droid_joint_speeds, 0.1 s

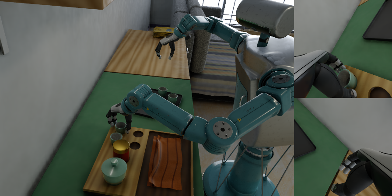R joints 113 68 -83 125 -111 80 -122, 530 -280 151, 0 0 -100, 100 0 0, 39, tips 15 20 125, 21 74 125, 4 74 125. L joints 83 41 -56 76 73 -66 -7, 683 250 46, 0 0 -100, -83 55 0, 56, tips 15 -11 125, 21 -82 125, 4 -82 125. Torso joints 155. Base. Camera 539 1007 659, 5 -85 -52, -99 -10 6

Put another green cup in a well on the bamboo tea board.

[0.00, 0.00, 0.00, 0.00, 0.00, 0.00, 0.00, 0.59, 0.000, 0.000, 0.000, 0.000, 0.000, 0.000, 0.000, 0.000, 0.000, 0.15, 0.00, 0.02, 0.25, -0.05, -0.23, 0.28, 0.42, 0.000, 0.000, 0.000, 0.000, 0.000, 0.000, 0.000, 0.000, 0.000, 0.000, 0.000, 0.000, 0.00]
